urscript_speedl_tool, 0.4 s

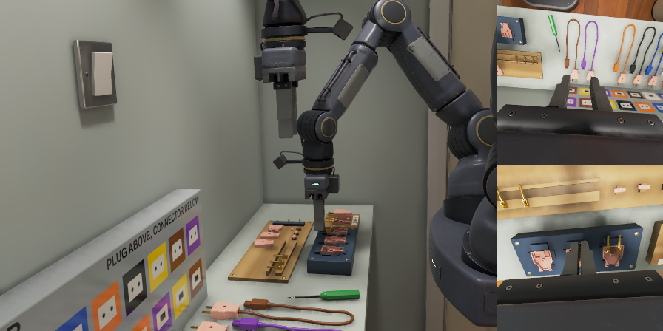R 143 349 1127, 0 100 0, 25 0 97, 2. L 56 91 796, 1 100 0, -25 0 -97, 30. Base. Camera 417, -1 18 98, 100 5 0

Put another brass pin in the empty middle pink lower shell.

speedl(in_tool([-0.004, 0.000, 0.012, 0.00, 0.00, 0.00]), a=5) # right
rq_move(255) # right
speedl(in_tool([-0.001, 0.000, 0.000, 0.00, 0.00, 0.00]), a=5) # left
rq_move(186) # left
set_base([0.000, 0.000, 0.000])
